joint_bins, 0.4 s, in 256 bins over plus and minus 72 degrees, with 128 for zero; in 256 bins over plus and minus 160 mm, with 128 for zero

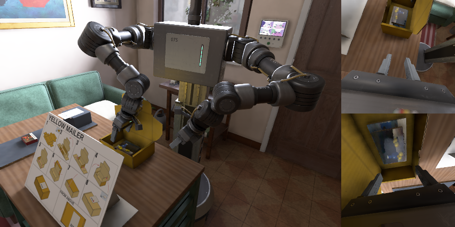R joints 98 4 -130 107 -71 3 107, 447 -162 99, -6 -39 -92, 99 -13 -1, 90. L joints 82 38 -95 110 -53 8 60, 476 126 159, -12 -57 -81, -98 21 0, 36. Torso joints 814. Base. Camera 1102 347 629, -83 -33 -46, -39 92 4

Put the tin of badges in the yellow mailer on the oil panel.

133 155 118 141 134 108 88 209 128 129 128 128 128 128 128 84 128 128 128 128
